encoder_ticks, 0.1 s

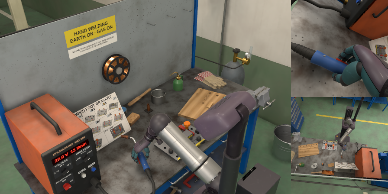R joints -7 62 -35 81 -103 -70 54, 590 -16 45, -5 2 -100, 37 93 0, 35, tips 16 24 124, 21 75 126, 4 73 125, -13 70 121, -27 71 109. Torso joints 745. Base. Camera -373 750 1332, 63 -53 -57, -67 -74 -5
1964,2749,1655,2973,877,1248,2664,35,16,24,124,21,75,126,4,73,125,-13,70,121,-27,71,109,745,0,0,2048

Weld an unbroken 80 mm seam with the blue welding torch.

1957,2703,1634,2994,840,1203,2701,19,18,52,115,20,57,121,4,62,122,-12,65,120,-27,70,109,746,0,0,2048
